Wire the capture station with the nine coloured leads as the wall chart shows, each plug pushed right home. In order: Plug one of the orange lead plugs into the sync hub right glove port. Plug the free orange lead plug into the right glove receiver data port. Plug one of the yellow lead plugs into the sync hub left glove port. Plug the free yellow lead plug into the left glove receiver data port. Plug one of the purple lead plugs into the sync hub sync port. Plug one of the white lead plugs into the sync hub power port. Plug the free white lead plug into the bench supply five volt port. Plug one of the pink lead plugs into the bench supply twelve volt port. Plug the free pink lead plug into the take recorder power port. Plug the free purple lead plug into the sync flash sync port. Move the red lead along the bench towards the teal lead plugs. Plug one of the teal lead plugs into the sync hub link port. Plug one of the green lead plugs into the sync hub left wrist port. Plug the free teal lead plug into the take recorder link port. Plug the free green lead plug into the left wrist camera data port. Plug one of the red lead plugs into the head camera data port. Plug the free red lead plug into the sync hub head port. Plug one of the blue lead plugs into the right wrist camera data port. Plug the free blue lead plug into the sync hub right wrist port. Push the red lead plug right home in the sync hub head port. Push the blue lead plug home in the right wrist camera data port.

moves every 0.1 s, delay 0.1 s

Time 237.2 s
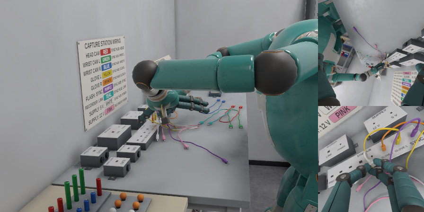C514 R494595605434574516552529581000t500492644i512513647m488500643e573540657 L503568491529567568404525516126t500602626i512398629m488398628e553525419

R483507505500500503500
R480508505500500504500
R484509504500500503500
R490509503501500502500t500513494i500486495m500497498
R495508502
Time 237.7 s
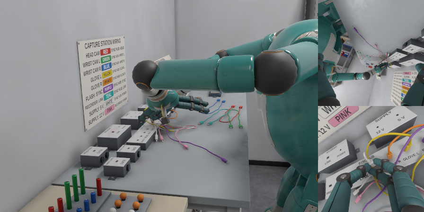C514 R486599607431570516550531581000t500492645i512513647m488499644e572543654 L503568491529567568404525516126t500602626i512398629m488398628e552525419

R498507500
R500507500
R500506500
R500504500
R500503500
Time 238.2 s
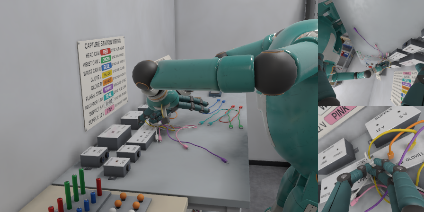C514 R485602607430570517550531581000t500493644i512514648m488499643e572545653 L503568491529567568404525516126t500602626i512398629m488398628e553525419

hold
Rt500515492i500482492m500494497
Rt500518490i500480491m500492496
Rt500520488i500477490m500490495
Rt500526483i500473486m500485491
